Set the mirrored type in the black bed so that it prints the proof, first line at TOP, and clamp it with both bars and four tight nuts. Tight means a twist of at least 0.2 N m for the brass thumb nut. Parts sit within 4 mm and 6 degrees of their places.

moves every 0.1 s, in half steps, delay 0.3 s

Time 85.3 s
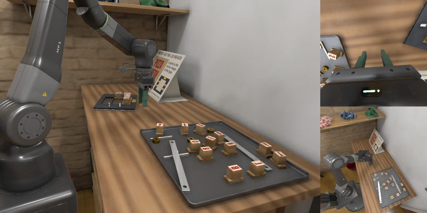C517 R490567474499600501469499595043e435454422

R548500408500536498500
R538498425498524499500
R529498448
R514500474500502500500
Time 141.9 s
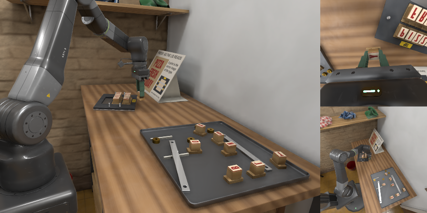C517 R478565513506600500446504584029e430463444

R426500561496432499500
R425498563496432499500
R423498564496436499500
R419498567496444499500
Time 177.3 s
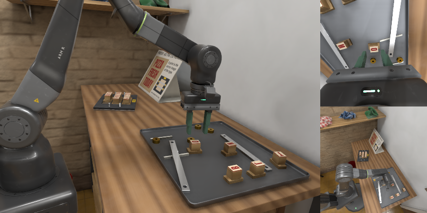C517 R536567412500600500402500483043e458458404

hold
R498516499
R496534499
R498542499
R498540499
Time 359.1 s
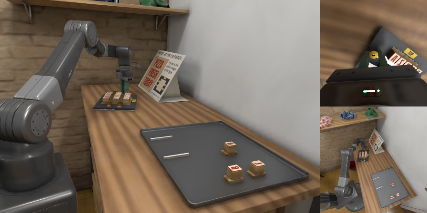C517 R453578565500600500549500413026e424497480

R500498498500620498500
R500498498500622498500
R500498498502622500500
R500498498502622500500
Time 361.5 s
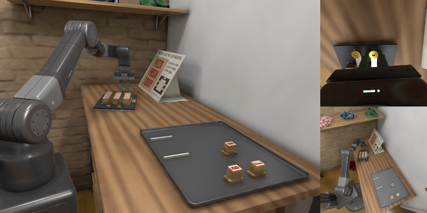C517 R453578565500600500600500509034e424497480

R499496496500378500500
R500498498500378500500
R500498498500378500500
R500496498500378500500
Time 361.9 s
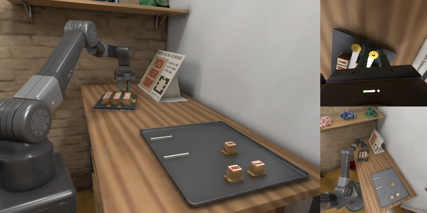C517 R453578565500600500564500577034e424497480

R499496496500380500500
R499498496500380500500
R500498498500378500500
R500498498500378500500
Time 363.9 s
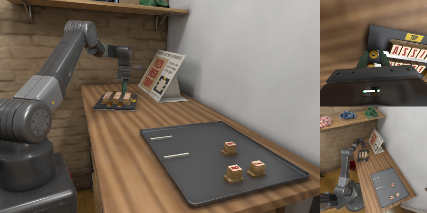C517 R453578565500600500551500414034e424497480

R501496496500472500500
R499498496
hold
hold
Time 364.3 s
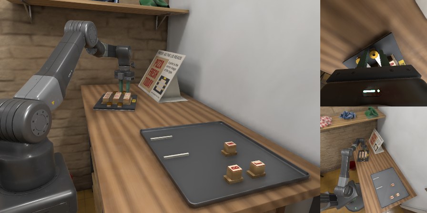C517 R453578565500600500593500464026e424497480

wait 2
R499498496500550500500
R499498496500600500500
R499498496500620500500
R499498496500622500500
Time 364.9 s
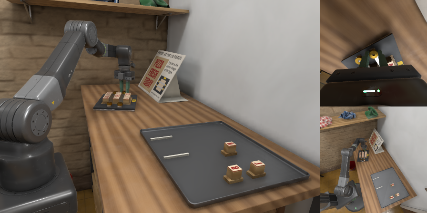C517 R453578565500600500592500461026e424497480

R499498496500622500500
R499498496500620500500
R500498498500620500500
R500498498500622498500
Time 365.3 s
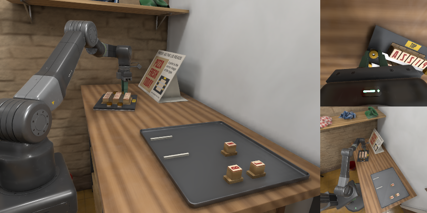C517 R453578565500600500529500404026e424497480

R500498498500622498500
R500498498500622500500
R500498498502622500500
R500498498502622500500
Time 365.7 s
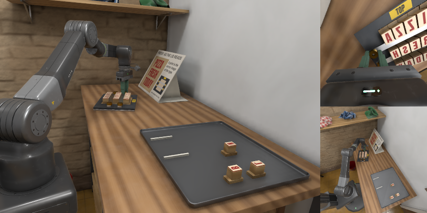C517 R453578565500600500443500418026e424497480

R500498498502622500500
R500498498500622500500
R500498498500622500500
R500498498502622500500
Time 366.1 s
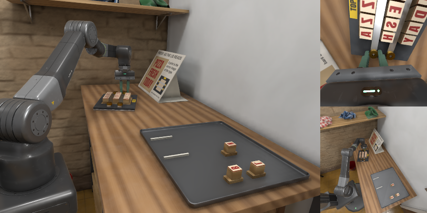C517 R453578565500600500400500493026e424497480

R500498498501622498500
R500498498500620500500
R500498498500620500500
R500498498500622500500
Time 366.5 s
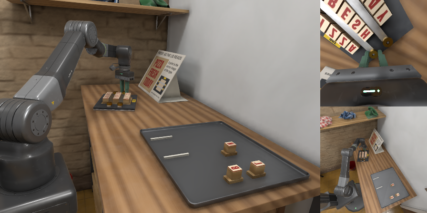C517 R453578565500600500433500574026e424497480

R500498498500622500500
R500498498500622500500
R500498498500622500500
R500498498500622500500
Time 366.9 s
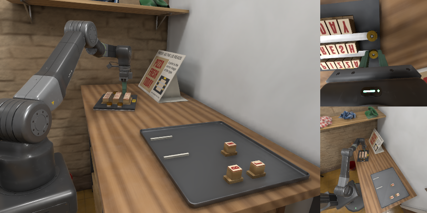C517 R453578565500600500516500599026e424497480

R499498496500622500500
R499498496500614500510
R499498496500572500508
R499498496500520498500
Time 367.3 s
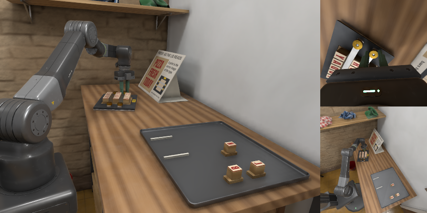C517 R453578565500600500587500549026e424497480

R499498496500456498500
R500498498500406500500
R500498498500382502500
R500498498500378500500
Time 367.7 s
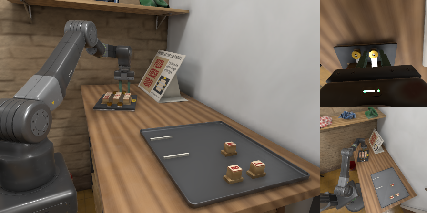C517 R453578565501600500598499522036e424497480

R500496498500378500500
R499496496500378500500
R501498496500378500500
R500498498500378500500
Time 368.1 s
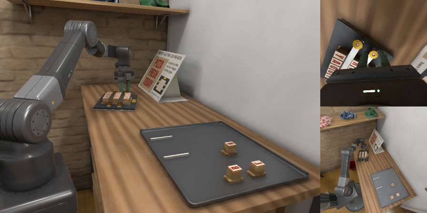C517 R453578565500600500555500583034e424497480

R500498498500378500500
R500498498500378500500
R499496496500380500500
R499498496500380500500
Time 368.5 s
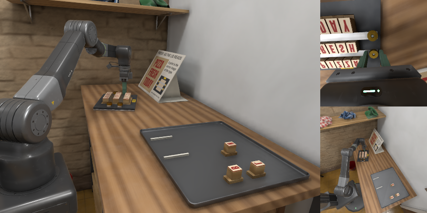C517 R453578565500600500469500595034e424497480

R499498496500378500500
R500498498500378500500
R500498498500378500500
R500498498500378498500
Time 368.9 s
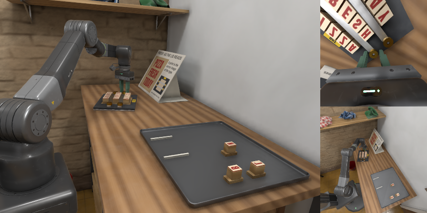C517 R453578565500600500406500535034e424496479

R499496496500378498500
R499496496500380500500
R500498498500380500500
R500498498500378500500
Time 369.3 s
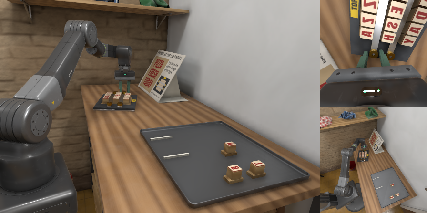C517 R453578565500600500415500448034e424497480

R500498498500378500500
R500496498500378500500
R499498496500378500500
R499498496500378500500
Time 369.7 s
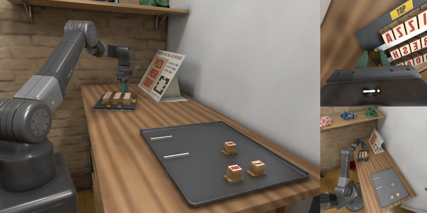C517 R453578565500600500487500401034e424497480

R500496498500380500500
R500496498500388500467
R500498498500428500500
R499498496500472500500
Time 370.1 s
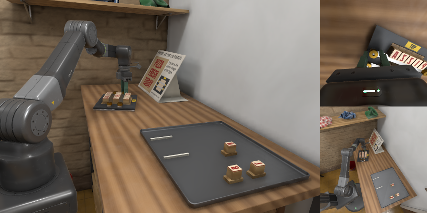C517 R453578565500600500570500428034e424497480

hold
hold
hold
hold
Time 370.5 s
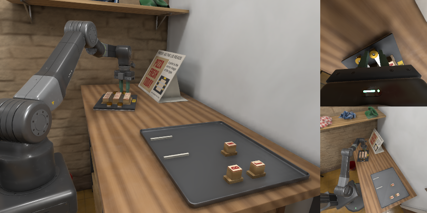C517 R453578565500600500593499464026e424497480

R499498496500514500500
R499498496500532500500
R499498496502556500500
R499498496502578500500
R499498496500600500500
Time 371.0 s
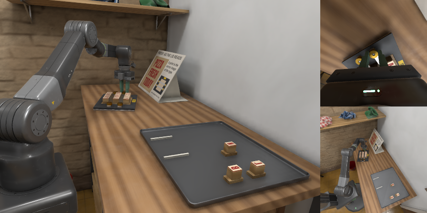C517 R453578565500600500589499454025e424497480

R499498496500614502500
R499498496500620502500
R499498496500622500500
R500498498500622500500
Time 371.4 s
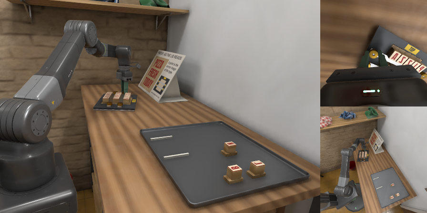C517 R453578565500600500539500408025e424497480

R500498498500622500500
R500498498500622500500
R500498498500620500500
R500498498500620500500
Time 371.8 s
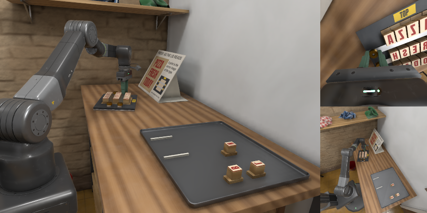C517 R453578565500600500452500412025e424497480

R500498498500622500500
R500498498500622500500
R500498498500622500500
R500498498500622500500
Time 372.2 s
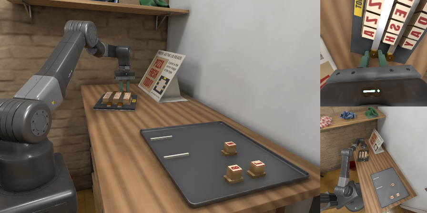C517 R453578565500600500402500482025e424497480

R500498498501622498500
R500498498501622498500
R500498498500622500500
R500498498500622500500
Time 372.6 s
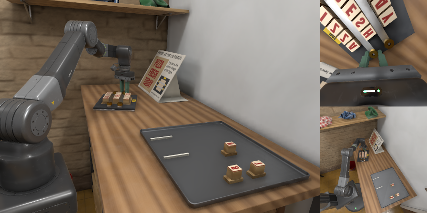C517 R453578565500600500433500574025e424497480

R500498498500620500500
R500498498500620500500
R500498498502622500500
R500498498502622500500
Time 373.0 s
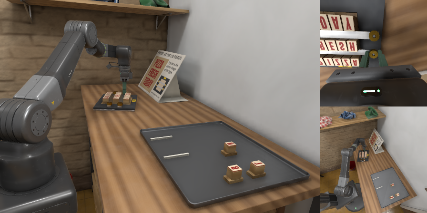C517 R453578565500600500505500600025e424497480

R500498498500622500500
R500498498500622500500
R500498498502614500510
R499498496502572500508
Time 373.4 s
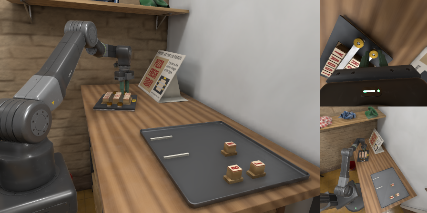C517 R453578565500600500581500559025e424497480

R499498496500520500500
R499498496500456500500
R500498498500406500500
R500496498500382500500
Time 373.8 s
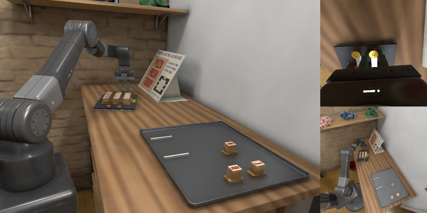C517 R453578565500600500600500510035e424497480

R500498498500378500500
R500498498500378500500
R499498496500378500500
R499496496500378500500
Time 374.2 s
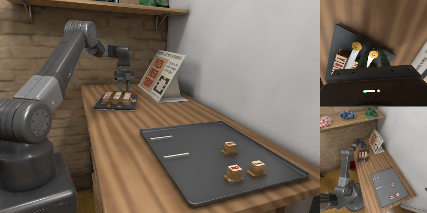C517 R453578565500600500564500577033e424497480

R499496496500380500500
R500498498500380500500
R500498498500378500500
R500498498500378500500
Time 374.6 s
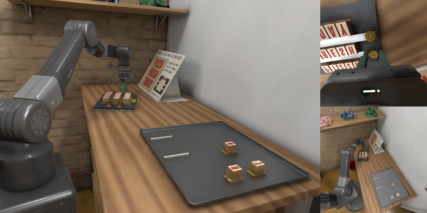C517 R453578565500600500480500598033e424497480

R499498496500378500500
R499498496500378500500
R500496498500378500500
R500496498500380500500
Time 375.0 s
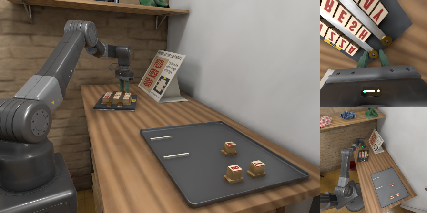C517 R453578565500600500411500545033e424497480

R500498498500380500500
R499498496500378500500
R499498496500378500500
R500498498500378500500
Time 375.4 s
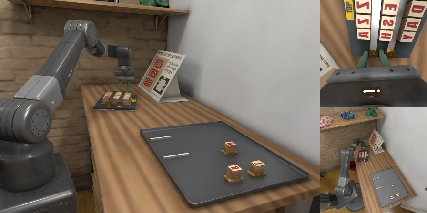C517 R453578565500600500414500449033e424497480

R500498498500378500500
R501498498500378500500
R499496496500380500500
R499496496500380500500
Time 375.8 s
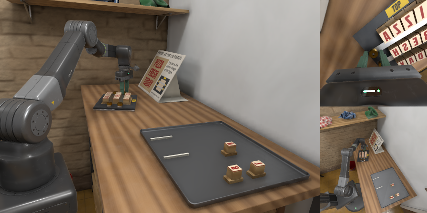C517 R453578565500600500487500401033e424497480

R500496498500378500500
R500498498500378500500
R500498498500386500467
R499498496502428500500
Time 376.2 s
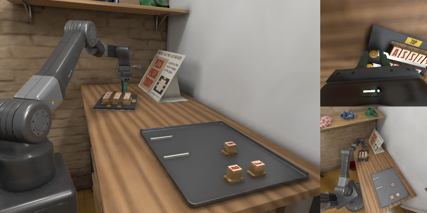C517 R453578565500600499570499428033e424497480

R499498496502472500500
hold
R500498498
hold
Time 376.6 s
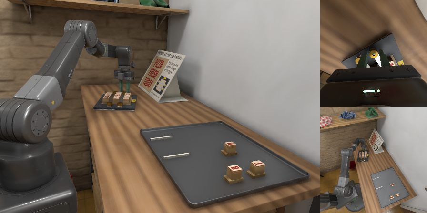C517 R453578565501600500593500464033e424496479

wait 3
R500498498500550500500
R500498498500600500500
R500498498500620500500
R500498498500616500500
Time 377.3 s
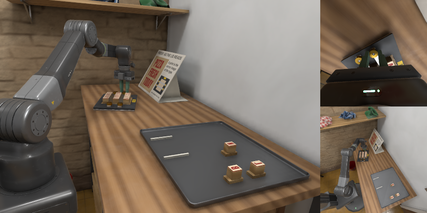C517 R453578565500600500592500461025e424497480

R500498498500588500500
R500498498500558500500
R500498498500544500500
R500498498500542500500
